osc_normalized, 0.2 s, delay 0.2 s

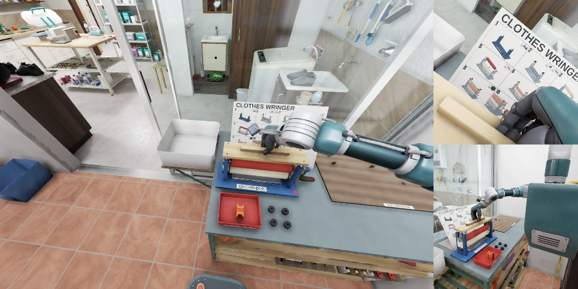R 535 -116 214, 5 4 -100, 100 5 5, 13, tips 15 32 124, 21 60 126, 4 60 126, -13 59 121, -28 57 109. Base. Camera 134 7 632, 69 10 -72, 14 -99 0

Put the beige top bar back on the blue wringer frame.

[0.000, -0.004, -0.031, 0.000, 0.000, 0.000, 0.99, 0.000, 0.000, 0.000, 0.000, 0.000, 0.000, 0.000, 0.000, 0.000, 0.000, 0.000, 0.000, 0.000, 0.000, 0.000, 0.000, 0.000, 0.000]
